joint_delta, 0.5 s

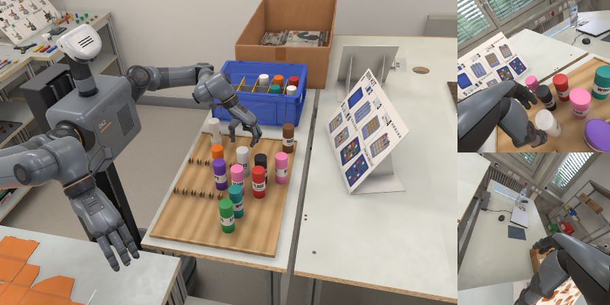R joints 77 119 -58 96 -86 78 -149, 482 -479 1228, -1 0 -100, 87 -49 -1, 96, tips 17 -13 122, 29 106 123, 6 107 125, -18 107 121. L joints 49 62 -37 127 57 -90 75, 551 136 1063, -8 -18 -98, -99 -12 11, 55, tips 16 -11 124, 27 -82 125, 6 -82 124, -13 -40 67. Torso joints 651. Camera 957 -864 1895, -33 70 -63, 93 36 -8

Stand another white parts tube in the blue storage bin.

R500500500499501500500500t500500500 L509484488497488495516501t501500500i500500500m500500500r500500500
